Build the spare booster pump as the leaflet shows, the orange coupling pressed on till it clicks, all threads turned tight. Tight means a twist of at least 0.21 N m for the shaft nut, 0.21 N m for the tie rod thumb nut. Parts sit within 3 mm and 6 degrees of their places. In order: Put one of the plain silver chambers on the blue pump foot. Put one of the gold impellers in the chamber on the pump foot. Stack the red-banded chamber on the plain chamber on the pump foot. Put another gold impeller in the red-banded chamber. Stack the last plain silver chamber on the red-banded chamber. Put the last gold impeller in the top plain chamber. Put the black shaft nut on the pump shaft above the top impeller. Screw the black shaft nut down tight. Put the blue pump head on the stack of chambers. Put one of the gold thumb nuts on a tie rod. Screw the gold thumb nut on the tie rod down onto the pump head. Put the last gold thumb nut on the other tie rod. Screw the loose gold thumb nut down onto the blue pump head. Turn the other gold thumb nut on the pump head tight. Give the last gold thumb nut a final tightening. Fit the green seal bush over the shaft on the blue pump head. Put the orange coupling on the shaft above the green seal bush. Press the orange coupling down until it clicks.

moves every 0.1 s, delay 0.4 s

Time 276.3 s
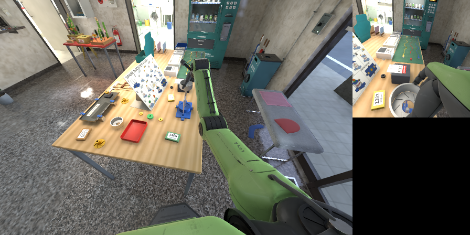C548 R513607415461590519543500590053t515501625i515593626m506545563r490543556e531594316 E492548

R500531499
R500531499
R500530500
R500531499
R500529499
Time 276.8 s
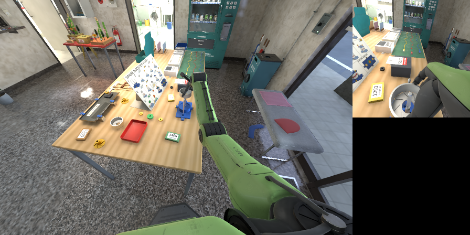C549 R513624415461590519543500590053t515501625i515593626m506545563r490543556e532600312 E492548

R501524500
R501517500
R501511499
R500508499
R500504500
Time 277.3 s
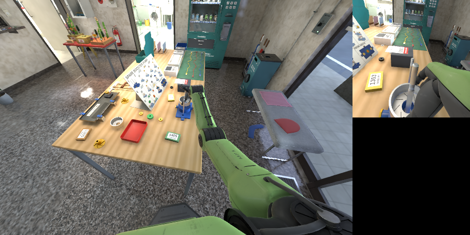C549 R513641415460590519543500590053t515501625i515593626m506545563r490543556e532603310 E492548

R500501500
hold
hold
R500500500t501512501i501489501
Rt500501500i500500501
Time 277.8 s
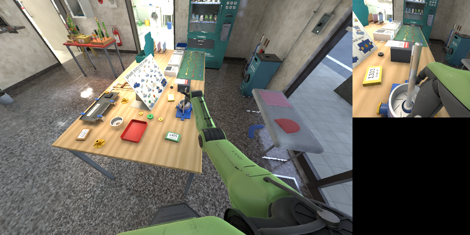C548 R513647415460590519543500590053t515501625i515592626m506545563r490543556e532603310 E492548

Rt500499500i500502500
Rt500497500i500502500
Rt500497500i500503500
Rt500494499i500506499m500499503r500499502
Ri500506499m500499506r500498506
Rt500496500m500500507r500497507
Rt500497500m500500506r500498506
Ri500501500m500500505r500499504
Rm500500504
Rr500500502
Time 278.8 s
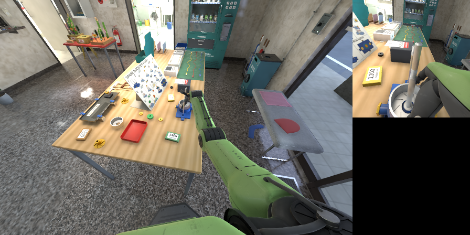C548 R513647415460590519543500590065t515493624i515601625m506543567r490542560e532603310 E492548

R500494500
R500484500
R500473500
R500462500
R500455499
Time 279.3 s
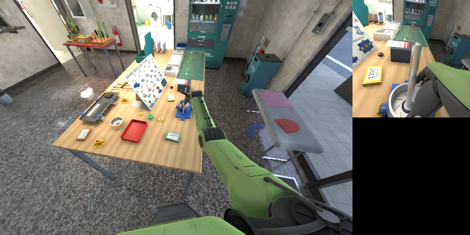C548 R513647415460590519543500590067t515490624i515602625m506544574r490540566e532603310 E492548

R499452499
R494454495500499500500
R486459488500497500500
R477469479499494500500
R469482472499492500500
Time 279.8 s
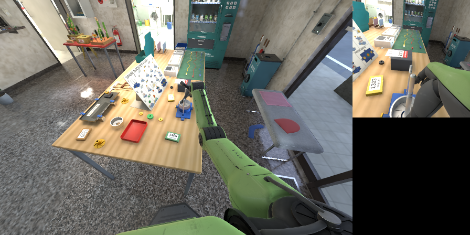C548 R513628415461590519543500590067t515490624i515602625m506544574r490540566e532600312 E492548

R466497469500491500500
R465510470500490500500
R468519472500490500500
R471524475500491500500
R476522479500493500500
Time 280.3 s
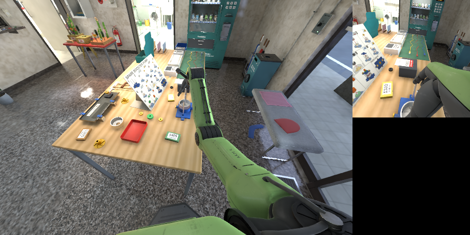C548 R502611405459590515534500594067t515490624i515602625m506544574r490540566e525604309 E492548

R482517484500495500500
R489511490499497500500
hold
hold
R499500500500500500500
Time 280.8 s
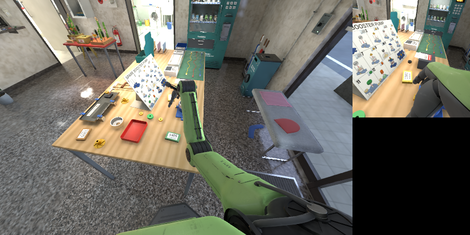C548 R488622391457590509519499598067t515490624i515602625m506544574r490540566e518614298 E492548

hold
B500500503
B500500512
B500500524
B500500537
R498500500 B500500548
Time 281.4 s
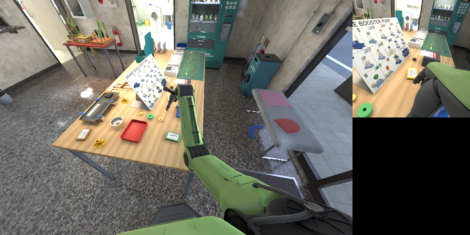C548 R486623389457590507517500599067t515490624i515602625m506544574r490540566e517614298 E492548

B500500557
R499500500 B500500565
B500500571
R499500500500500500500 B500500574
B500500576
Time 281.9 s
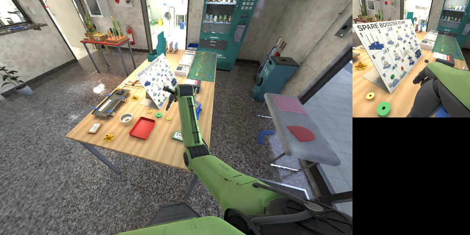C548 R485624389456590507517500599067t515490624i515602625m506544574r490540566e517614297 E492548

B500500575
B500500573
B500500568
B500500561
B500500552
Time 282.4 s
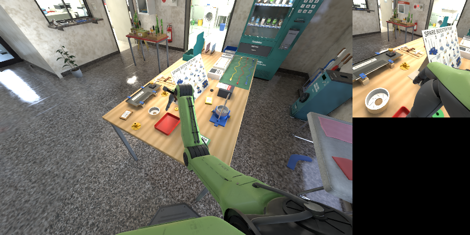C548 R485624389456590507517500599067t515490624i515602625m506544574r490540566e514614298 E492548

B500500542
R501500500 B500500531
B500500519
R501500499
R502499499
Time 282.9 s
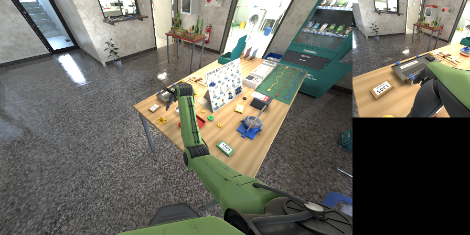C548 R485624389456590507517500599067t515490624i515602625m506544574r490540566e516614298 E492548

hold
R500500500
hold
hold
hold
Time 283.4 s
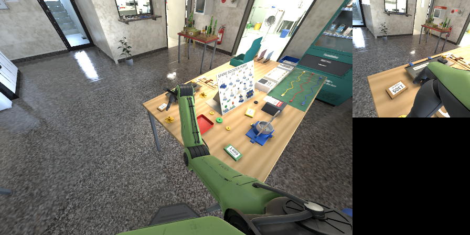C548 R486623389457590507517500599067t515490624i515602625m506544574r490540566e517615297 E492548

R500510500500500500500t500506501i500495501
R499522500t500513501i500488501
R498535500t500513500i500490500
R497542500t500510500
R497545500t500509500i500494499
R498542500t500512500i500490500
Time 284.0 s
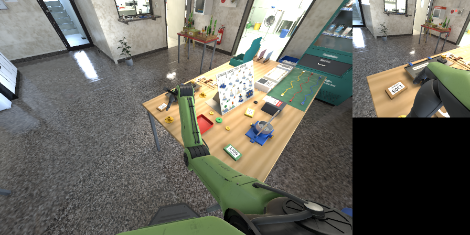C548 R486627389457590507517500599062t515494625i515597626m506544574r490540566e517616296 E492548

R499533500i500489500
R500523500t500500499i500499500
R500512500t501507499i501492499m500500499r500500498
Rt500502500i500497500m500500501r501500500
R500499500500500500500t500499500i500499500
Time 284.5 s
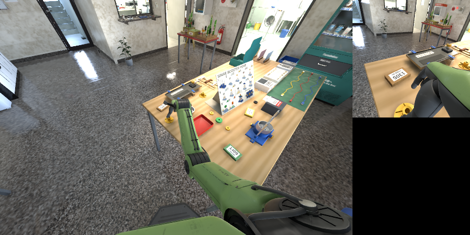C548 R484649389457590507517500599035t515513625i515582626m506544574r490540566e518621291 E492548

Rt500507499i500492499m500500499r500500499
Rt500501500i500499500m500500499r499500500
Rm500499500
R501503501m500500501r500500501
R501508500500501500500i500502500
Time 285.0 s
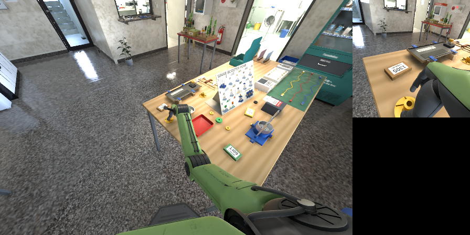C548 R484653389457590507517500599029t515516624i515577626m506544575r491540566e518621290 E492548

R501511500t500499500
R501511500
R501508500
R501504499
hold
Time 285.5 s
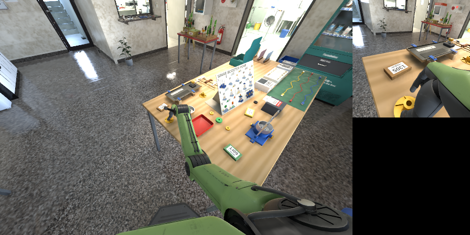C548 R484655389457590508518500598027t515518624i515576625m506544574r490540566e519621290 E492548

hold
hold
Rt500505500i500495500
hold
Rt500505500i500495500
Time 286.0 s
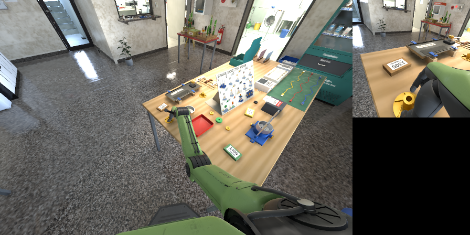C548 R485658389457590508518500598027t515517624i515576625m506544574r490540566e519622290 E492548

Rt500504500i500495500
Rt500504500i500495500
Rt500504500i500495500
Rt500504500i500495500
Rt500504500i500495500
Rt500504500i500495500
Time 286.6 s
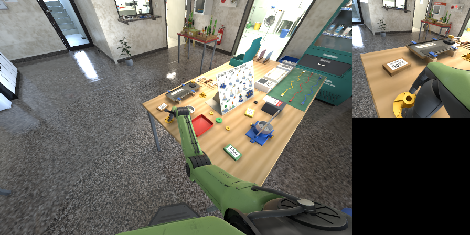C548 R485658389457590508518500598017t515524624i515569626m506544574r490540566e519622290 E492548

Rt500504500i500499500
Rt500504499i500494498
Rt501512497i502486496m500500497r500500498
Rt502519493i504479492r500500497
Rt502521493i504479492m500500497
R500500500t502522493i503479492m500500497r500500497
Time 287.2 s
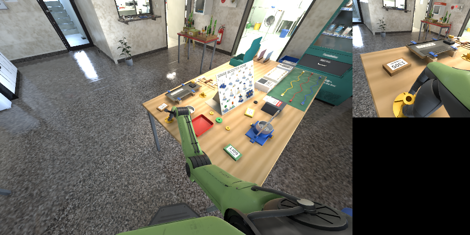C548 R485658389457590508518500598010t515529625i515564626m506544574r490540566e519622290 E492548

Rm500500497r500500497
Rm500500497
Rm500500497r500500497
hold
R500494500m500500497r500501497
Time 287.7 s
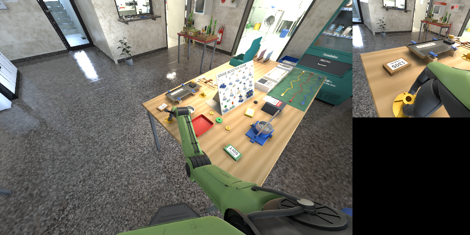C548 R485658389457590508518500598008t515530624i515562625m506544569r490540561e519622290 E492548

R501484500
R506475503501501500500m500500497r500501498
R516470506500504500500
R527469508500507500500
R534468511500509500500m500501499r500502499
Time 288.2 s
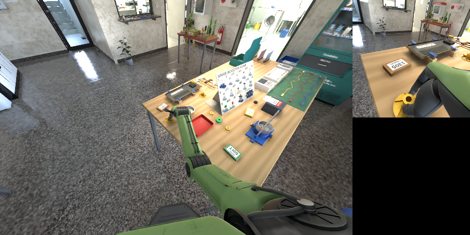C549 R485655389457590508518500598008t515530624i515562625m507544565r490541557e519621290 E492548

R538469512500510500500
R539469513500511500500
R539470512500511500500
R538471512500510500500
R532475510500509500500
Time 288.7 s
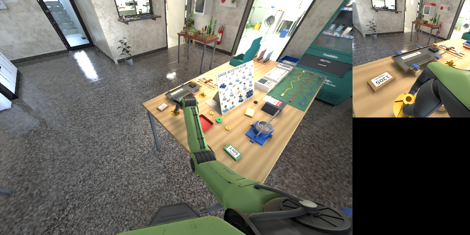C548 R500639394458590514531500595009t515530624i515562625m507545563r490543556e526619295 E492548

R524480507500506500500
R515488504500504500500
R507494502
R502499500
hold
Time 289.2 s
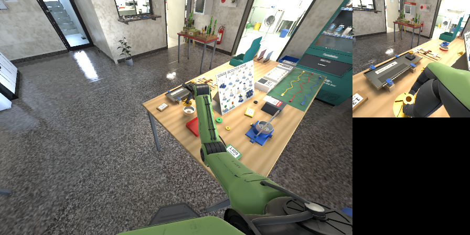C548 R518625400461590520547500588009t515530624i515562625m507545563r490543556e535614302 E492548

hold
B500500496
B500500486
B500500470
R502499499500500500500 B500500455
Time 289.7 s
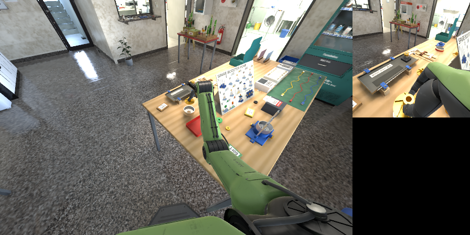C548 R520624401461590521548500588009t515530624i515562625m507545563r490543556e536613303 E492548

B500500444
B500500436
R500500500 B500500431
B500500429
B500500431
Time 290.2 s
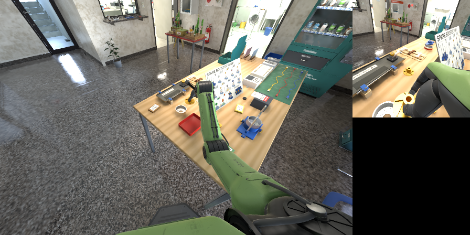C548 R520624401462590521549500587009t515530624i515562625m507545563r490543556e534613303 E492548

R500498499 B500500437
B500500447
B500500460
R499500500 B500500474
R498500500 B500500489
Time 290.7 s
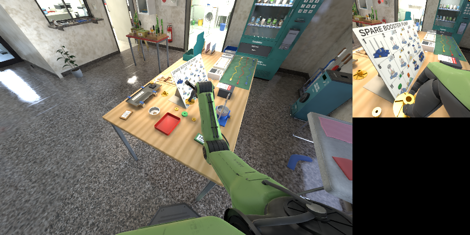C548 R520624401462590521549500587009t515530624i515562625m507545563r490543556e536613303 E492548

hold
R499499500
hold
hold
hold
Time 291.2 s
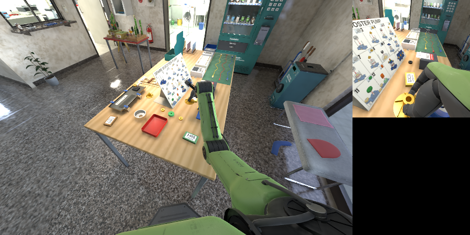C548 R519624401461590521548500588009t515530624i515562625m507545563r490543556e536613303 E492548

R508490501500502500500
R516480503500505500500
R525470504500507500500
R532464505500509500500
R537464506500510500500
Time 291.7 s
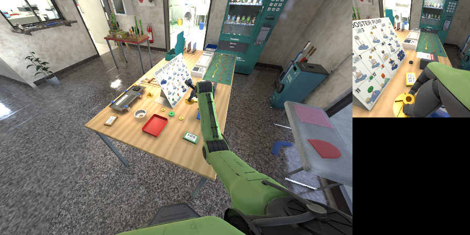C548 R521622401462590522549500587009t515530624i515562625m507545563r490543556e537612303 E492548

R541470507500511500500
R545481508500511500500
R546491508500511500500
R536500506500509500500
R523505503500505500500
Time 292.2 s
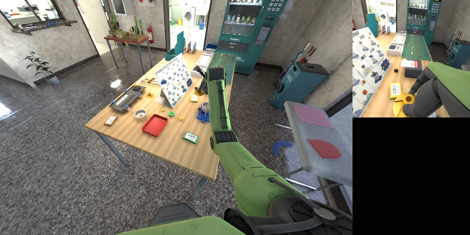C548 R539606405466590528564500577009t515530624i515562625m507545563r490543556e546603310 E492548

R510504501500502499500
hold
R501500499
hold
R500499499
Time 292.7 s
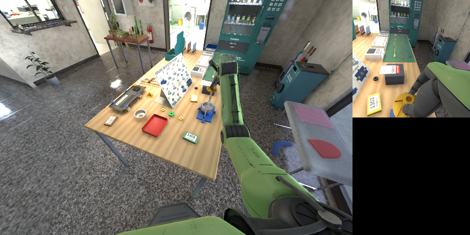C548 R555605408470590532573500568009t515530624i515562625m507545563r490543556e553599311 E492548

hold
R499502499501501501500
R499507499502502502500
R500511499
R500514500
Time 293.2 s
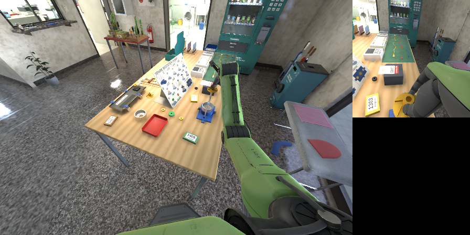C548 R555605408470590532573500568009t515530624i515562625m507545563r490543556e554600311 E492548

R500519500
R499526499
R499530500
R500532500
R500532500500499500500
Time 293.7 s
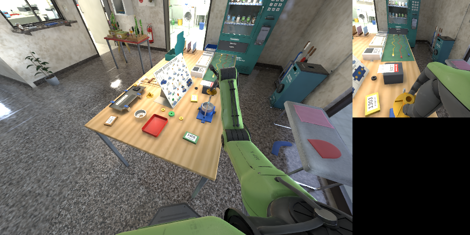C548 R555612408470589534575500567009t515530624i515562625m507545563r490543556e554604308 E492548

R500532499
R500531500500499500500
R500532500500499500500
R500528500501499500500
R500522500
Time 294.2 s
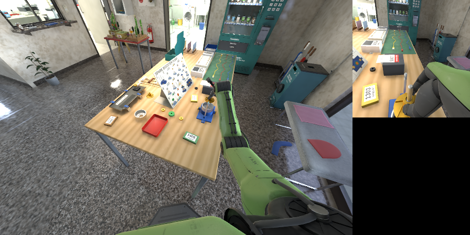C548 R555630408469589533574500567009t515530624i515562625m507545563r490543556e554610304 E492548

R500515500500499500500
R500511500
R500507500
hold
hold
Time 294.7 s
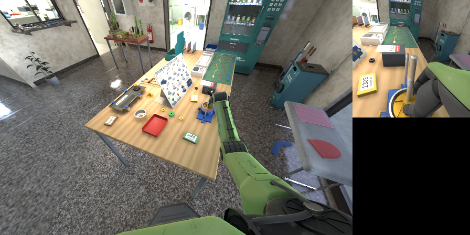C548 R555644408468589533573500569009t515530624i515562625m507545563r490543556e553613301 E492548

Rt502517494i503485495
Rt501506499i501495499
Rt500499500i500501500
Rt500498500i499502500
Rt500497500i500503500
Rt500496500i500504500
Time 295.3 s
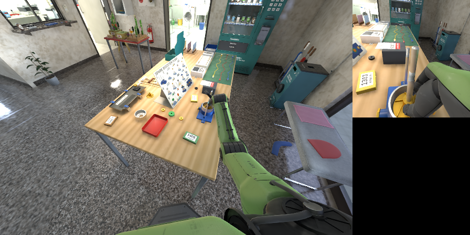C548 R555645408468589533572500569009t515529624i516562625m507545563r490543556e553613301 E492548

Rt500492500i500508500m500499505r500498504
Rt500494500m500499506r500497506
Rm500500506r500497507
Rm500500506r500499506
R500499500m500500505r500500504
R500490500r500500503
